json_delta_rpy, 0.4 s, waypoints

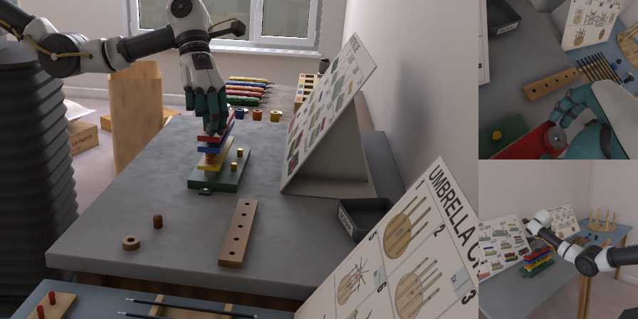R 634 -430 929, 1 0 -100, 35 -94 1, 39, tips 15 20 124, 24 73 125, 6 74 125, -10 41 61, -21 40 55. Base. Camera 675 -1300 1232, 2 92 -40, 100 -1 3

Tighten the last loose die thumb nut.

{"arm": {"position": {"x": -3.3, "y": -2.2, "z": 0.7}, "rotation": {"roll": 0.6, "pitch": 0.9, "yaw": 38.1}, "thumb": {"thumb_x": 0.6, "thumb_y": 0.2, "thumb_z": 0.0}, "index": {"index_x": 0.0, "index_y": 0.6, "index_z": 0.0}, "middle": {"middle_x": 0.0, "middle_y": -1.0, "middle_z": 0.0}, "ring": {"ring_x": 0.0, "ring_y": -0.1, "ring_z": 3.1}, "little": {"little_x": 1.0, "little_y": -1.1, "little_z": 2.7}}, "base": {"forward": 0.1, "left": 0.0, "turn_left": 0.0}}
